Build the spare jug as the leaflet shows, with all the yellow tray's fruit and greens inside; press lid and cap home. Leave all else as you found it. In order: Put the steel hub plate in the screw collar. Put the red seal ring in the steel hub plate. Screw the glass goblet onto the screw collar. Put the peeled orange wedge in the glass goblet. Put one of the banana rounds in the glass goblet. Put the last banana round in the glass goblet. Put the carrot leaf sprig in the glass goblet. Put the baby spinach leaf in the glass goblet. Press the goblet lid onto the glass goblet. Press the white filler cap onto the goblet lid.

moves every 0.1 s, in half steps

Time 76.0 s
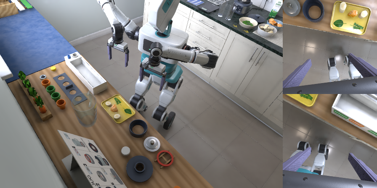C548 R477740540500600500414500551128e449658609 L532727474500600500414500551128e607672474

hold
R500496500 L500496500
R500486500e500486500 L500486500e500486500
R500472500e500470500 L500472500e500470500
R500460500e500460500 L500460500e500460500
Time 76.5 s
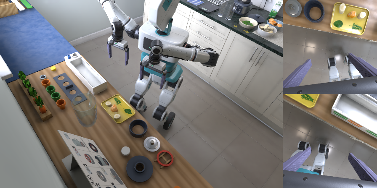C548 R477735540500600500414500551128e449655609 L532722474500600500414500551128e607669474

R500452500e502458501 L500452500e499456502
R500452500e502458501 L500452500e499458502
R500458500e500460500 L500458500e500460500
R500458500e500460500 L500458500e500460500
R500460500e500460500 L500460500e500460500
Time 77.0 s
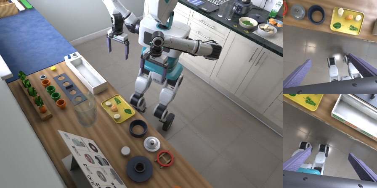C548 R477722540500600500414500551128e449643609 L532709474500600500414500551128e606657474

R500460500e500460500 L500460500e500460500
R500462500e500460500 L500462500e500460500
R500462500e500460500 L500462500e500460500
R500462500e500460500 L500462500e500460500
R500462500e498460499 L500462500e500462500
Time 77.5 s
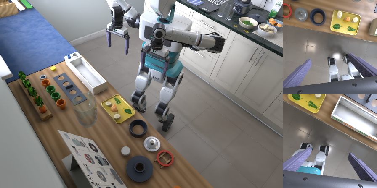C548 R477713540500600500414500551128e449632609 L532699474500600500414500551128e606646474

R500466500e498460499 L500464500e501462498
R500474500e497462497 L500474500e501464496
R500486500e499478497 L500486500e501478498
R500496500
hold
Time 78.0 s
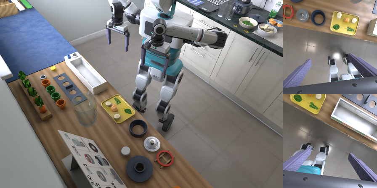C548 R477707540500600500414500551128e449625608 L532694474500600500414500551128e607639474

hold
hold
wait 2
R504498500499502497500
R509498499498504493500
R516498498496508488500e499502513
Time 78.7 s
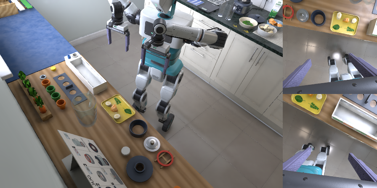C548 R478707540502600499415502552128e448625609 L533694474500600500414500551128e607639474

R521498495494512483500e501502520
R526494495493514478500e500506523
R531488491491516473500e496508526
R536482484489520468500e495512530
R538476478487524463500e495514535
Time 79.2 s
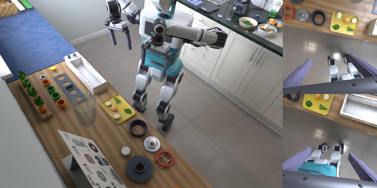C548 R486704538524596489427525563128e448627616 L532694474500600500414500551128e607639474

R539468472485528460500e496518539
R537456465483532455500e495522541
R534444457481536450500e494526545
R524432449478538446500e494530545
R511420444477542442500e492536544
